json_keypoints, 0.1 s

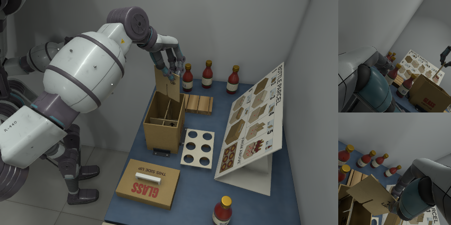R 650 -312 302, 24 -20 -95, 72 69 4, 0, tips 22 48 152, 30 67 154, 6 65 154. L 406 45 145, 29 -91 -28, -94 -23 -24, 119, tips 21 13 152, 30 -130 154, 6 -130 154. Camera 528 -943 776, 11 69 -72, 98 -20 -3
{"right": {"points": [621.8, -288.2, 415.9, 643.2, -319.2, 301.5, 657.6, -305.4, 302.3], "thumb": [21.6, 47.6, 152.4], "index": [29.6, 66.7, 153.9], "middle": [5.6, 65.2, 154.2]}, "left": {"points": [371.1, 154.8, 178.6, 340.6, 29.3, 128.1, 471.8, 61.2, 161.1], "thumb": [21.4, 13.5, 151.9], "index": [29.9, -129.6, 153.6], "middle": [5.8, -130.1, 154.5]}}

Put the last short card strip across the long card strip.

{"right": {"points": [621.0, -294.2, 411.1, 642.8, -324.0, 296.5, 657.0, -309.9, 297.3], "thumb": [22.4, 59.7, 148.3], "index": [29.5, 59.0, 150.7], "middle": [6.0, 60.0, 151.7]}, "left": {"points": [371.6, 155.3, 178.4, 341.2, 29.7, 128.0, 472.4, 61.7, 160.9]}}
